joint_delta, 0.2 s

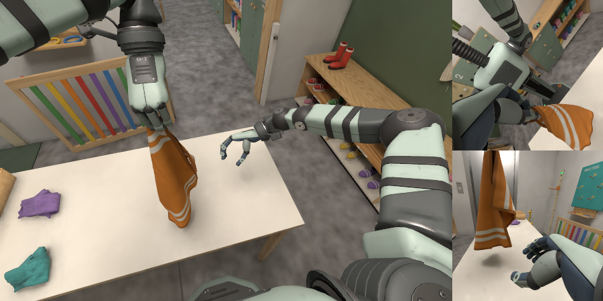R joints 99 48 53 86 6 -50 -61, 483 -133 167, -49 52 -70, 62 77 14, 37, tips 13 15 104, 18 64 105, 4 64 105, -10 65 102. L joints 146 0 39 71 -15 -108 -131, 415 34 435, 11 0 -99, 99 -8 11, 0, tips 12 -35 105, 18 -43 106, 2 -42 106, -11 -38 102. Torso joints 747. Base. Head -15 52. Camera 128 -21 693, 59 -16 -79, -26 -97 0

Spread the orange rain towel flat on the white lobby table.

R434476551453476470577501t500500500i500500500m500501500r500500500 Lt504468483i497520490m502510495r500500500 B500500500
